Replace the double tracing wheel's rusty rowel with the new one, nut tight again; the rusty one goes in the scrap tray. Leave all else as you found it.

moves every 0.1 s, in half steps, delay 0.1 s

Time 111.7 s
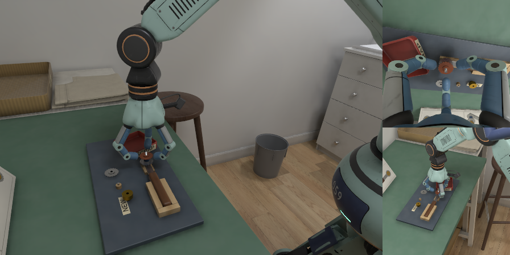C528 R478589376500600500506500400042t500471632i525514633m475514633e547474372

hold
hold
Rt500505500i495498500m505497500
hold
Rt500505500i495498500m505497500
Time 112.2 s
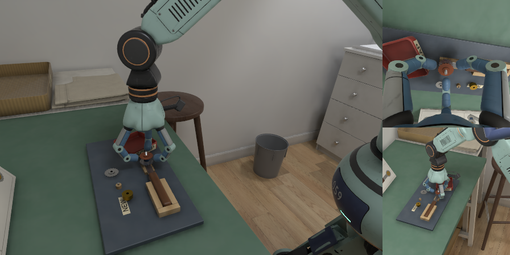C528 R478589376500600500506500400035t500475632i522513633m478512633e547474372

Ri496497500m505497500
Rt500502501i496497500m505497500
Rt500503501i496497500m505497500
Rt500503500i495497500m503499500
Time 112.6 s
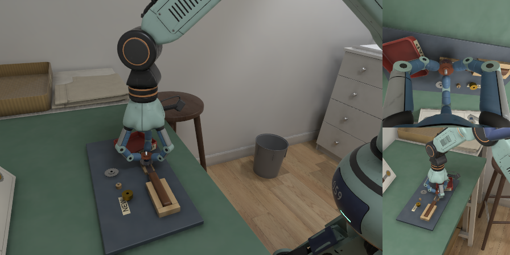C528 R478589376500600500506500400027t500478633i518510633m482510633e547474372

Rt500500499i499500499m502499499
Rt500501498i497498497m504498497
R500504500t500502498i496498497m506497496
Rt500502499m504497497
